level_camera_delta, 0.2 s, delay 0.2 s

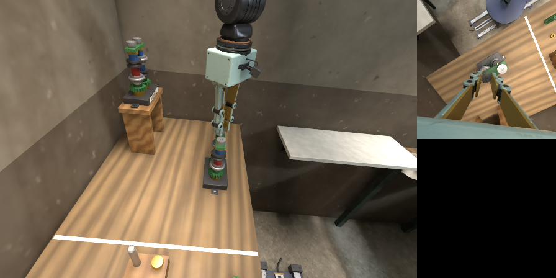R 73 353 520, 0 100 0, -65 0 -76, 27. Base. Camera 566, 5 62 78, 100 -8 0

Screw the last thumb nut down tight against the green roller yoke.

R500501500500492500510 B500500500
